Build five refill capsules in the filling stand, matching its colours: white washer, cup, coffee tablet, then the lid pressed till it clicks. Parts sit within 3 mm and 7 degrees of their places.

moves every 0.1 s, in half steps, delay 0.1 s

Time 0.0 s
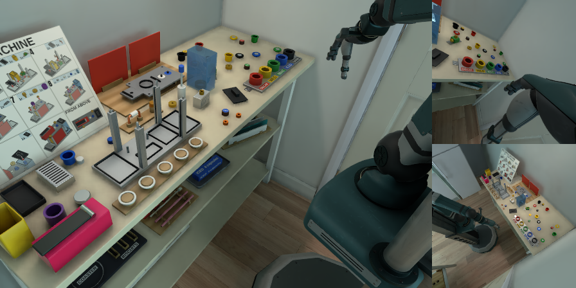C542 R607614476500600500493500600096t515488623i521606624m504606625e619534364

hold
B500500496
B500500486
B500500470
R501500502 B500500455
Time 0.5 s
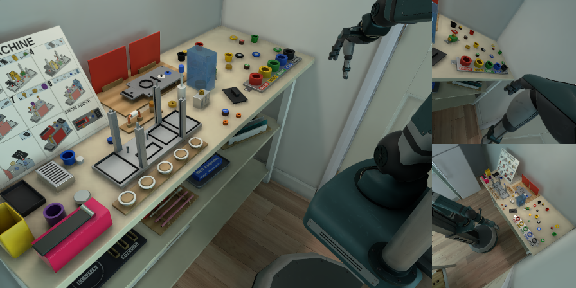C542 R611614477500600500497500600096t515488623i521606624m504606625e618534364

B500500443
B500500434
R502500499 B500500426
B500500422
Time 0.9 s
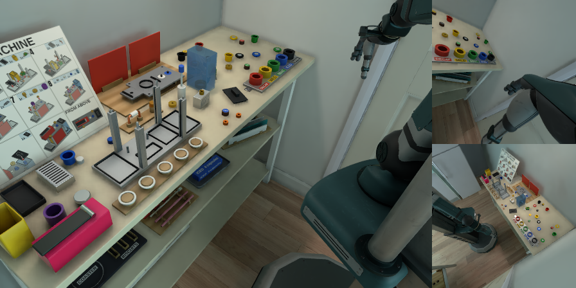C542 R628614478500600500513500599096t515488623i521606624m504606625e618534365

B500500422
B500500425
B500500431
B500500439
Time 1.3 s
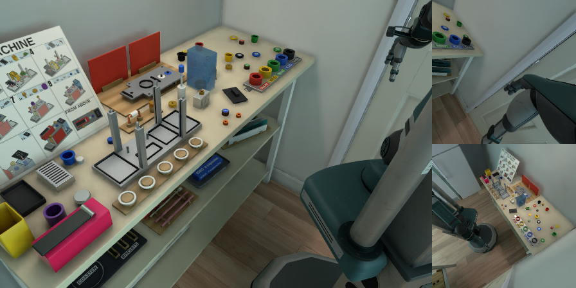C542 R654614474500600500536500593096t515488623i521606624m504606625e617534367

B500500450
R500500500 B500500464
B500500479
R500500500 B502500494
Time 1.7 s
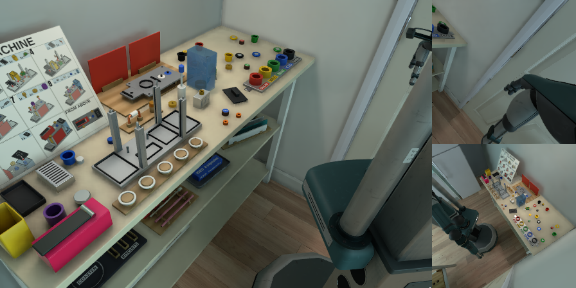C542 R666614470500600500547500589096t515488623i521606624m504606625e617534369

R498500501 B511500505
R498500501 B525500514
B539501521
B551501528
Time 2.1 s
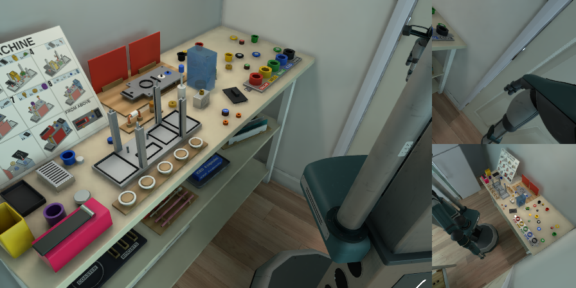C542 R661614480499600500544500590096t515488623i521606624m504606625e616534377

B559502531
B563502532
B563502532
B559502529
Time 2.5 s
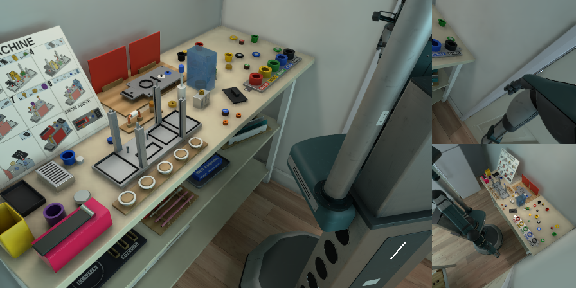C542 R647614508499600500535500594096t515488623i521606624m504606625e611534401

B551501526
B540501520
B526501514
B511500507
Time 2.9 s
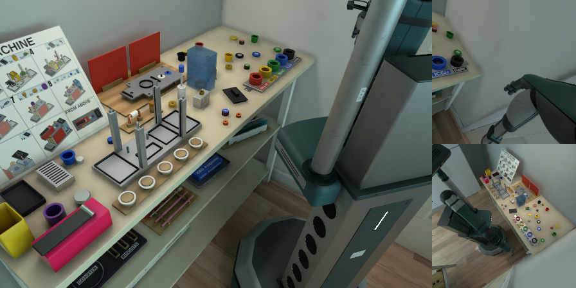C542 R636614527500600500529501596096t515488623i521606624m504606625e607534417

hold
hold
hold
hold
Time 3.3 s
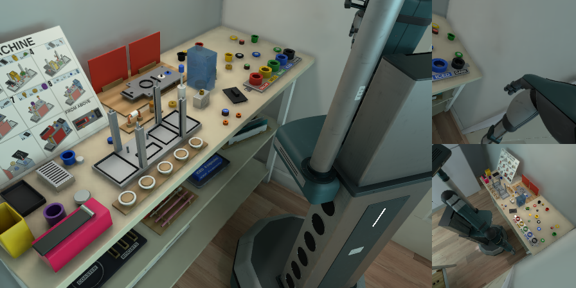C542 R635614527500600500529500596096t515488623i521606624m504606625e607534417

hold
hold
Rm500499500
Ri498500500m500485500
Ri496500500m500453485
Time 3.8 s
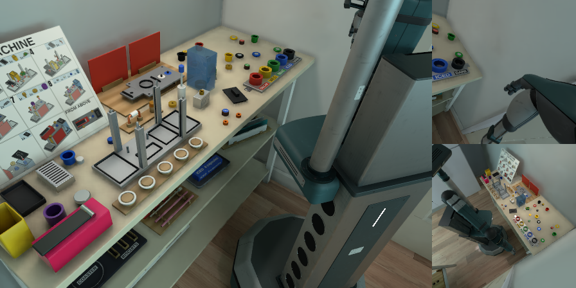C542 R635614527499600500529500596096t515488623i521606624m504603625e607534417

Ri495500500m501444465
Rm502457453
Ri498500500m502481463
hold
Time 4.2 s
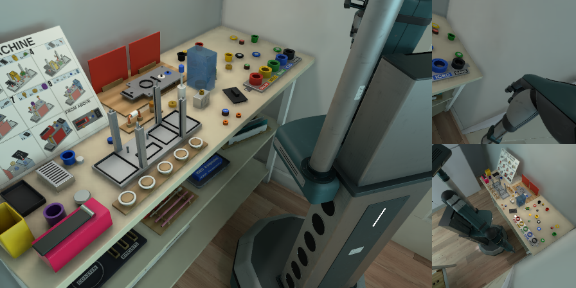C542 R635614527499600500529500596072t515488623i516604624m506545581e607534417

hold
hold
R483500502493494501500t500511501i499489501m500500499
R464500502487488503500
